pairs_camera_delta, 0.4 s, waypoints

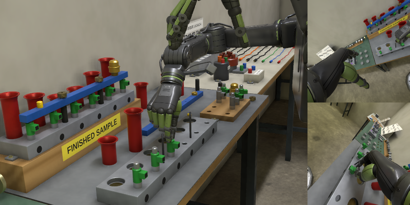R 44 90 1099, 3 97 25, -39 24 -89, 2, tips 15 35 124, 16 58 125, 7 45 63, -10 43 56, -22 42 51. L 96 -106 718, 4 95 31, 97 3 -24, 96, tips 15 12 123, 21 -106 124, 4 -106 125, -13 -107 122, -28 -104 102. Base. Camera 519, -4 -95 -30

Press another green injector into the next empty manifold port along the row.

R: position x=+2 y=+10 z=+4 rotation rx=+0.7 ry=+0.2 rz=-0.9 grip=-2 thumb thumb_x=+1 thumb_y=+7 thumb_z=-1 index index_x=+1 index_y=-7 index_z=-2 middle middle_x=+0 middle_y=-1 middle_z=+4 ring ring_x=+0 ring_y=-1 ring_z=+3 little little_x=+0 little_y=-2 little_z=+3 | L: position x=-2 y=+0 z=+0 rotation rx=+0.0 ry=+0.1 rz=-0.1 | base forward=+0 left=+0 turn_left=+0.0
